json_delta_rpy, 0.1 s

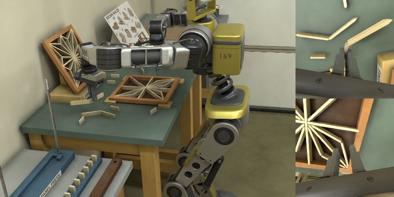R 268 -123 69, 0 1 -100, 38 -93 0, 22. L 463 188 64, -1 -1 -100, 92 -40 0, 5. Base. Camera -248 1648 815, 28 -86 -43, -96 -28 -6

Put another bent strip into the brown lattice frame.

{"right": {"position": {"x": 4.6, "y": -26.5, "z": -0.6}}, "left": {"position": {"x": -23.6, "y": -13.7, "z": 0.0}, "rotation": {"roll": -0.2, "pitch": 0.1, "yaw": -9.6}, "grip": 0.00}}
